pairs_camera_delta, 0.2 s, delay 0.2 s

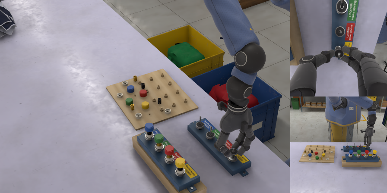R 292 177 1602, 5 78 62, 87 -34 36, 19, tips 0 -22 176, 15 19 178, -15 20 178. Base. Camera 2124, -4 -78 -62

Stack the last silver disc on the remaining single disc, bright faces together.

position x=+1 y=+18 z=+14 grip=-15 thumb thumb_x=+0 thumb_y=+2 thumb_z=-1 index index_x=+0 index_y=-1 index_z=-1 middle middle_x=+0 middle_y=-2 middle_z=-1 | base forward=+0 left=+0 turn_left=+0.0
